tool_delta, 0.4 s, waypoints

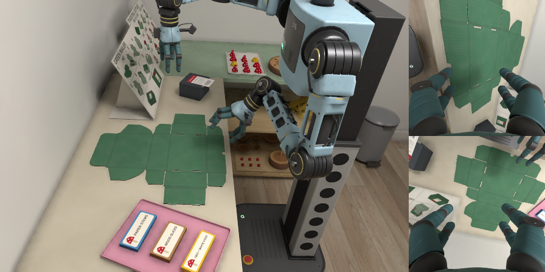R -97 490 1082, 0 100 0, 28 0 -96, 82, tips 19 -49 131, 19 50 131, -19 50 131, -19 -50 131. L 101 686 960, -61 79 0, -79 -61 0, 79, tips 19 46 131, 19 -48 131, -19 -48 131, -19 48 131. Base. Camera 1558, 3 60 80, 100 -5 0

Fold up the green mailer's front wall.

R499523548500500458483t500504500i500494500m500494500r500506500 L500488512500500500470t500489493i500516495m500516495r500484495 B500500500
